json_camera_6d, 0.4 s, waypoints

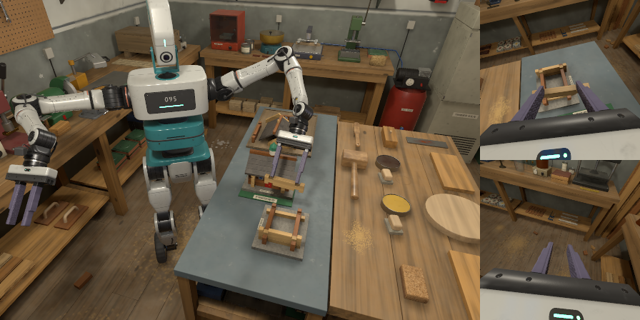R -657 182 892, -9 96 -27, -99 -7 9, 36. L 166 63 1107, -28 95 -12, -92 -23 30, 82. Base. Camera 881, 1 -81 -59
{"right": {"position": [-0.657, 0.182, 0.892], "rotation": [-0.062, -0.279, -0.958, -0.994, -0.072, 0.085], "gripper": 0.036}, "left": {"position": [0.166, 0.063, 1.107], "rotation": [-0.259, -0.200, -0.945, -0.924, -0.232, 0.303], "gripper": 0.082}, "base": [0.000, 0.000, 0.000]}

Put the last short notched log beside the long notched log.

{"right": {"position": [-0.657, 0.182, 0.892], "rotation": [-0.062, -0.279, -0.958, -0.994, -0.070, 0.085], "gripper": 0.036}, "left": {"position": [0.179, 0.130, 1.115], "rotation": [-0.200, -0.190, -0.961, -0.955, -0.181, 0.235], "gripper": 0.072}, "base": [0.000, 0.000, 0.000]}
